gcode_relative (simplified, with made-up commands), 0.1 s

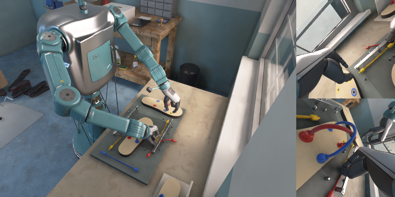R 598 -213 34, 36 0 -93, 0 100 0, 0, tips 15 37 125, 18 48 125, 6 44 68. L 597 -15 93, 0 -1 -100, -100 2 0, 11, tips 15 -28 124, 15 -65 125, 7 -44 74. Base. Camera 806 -745 817, -33 68 -65, 89 46 3

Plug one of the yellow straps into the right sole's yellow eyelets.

T1 G91 G1 X0.0 Y5.7 Z0.7
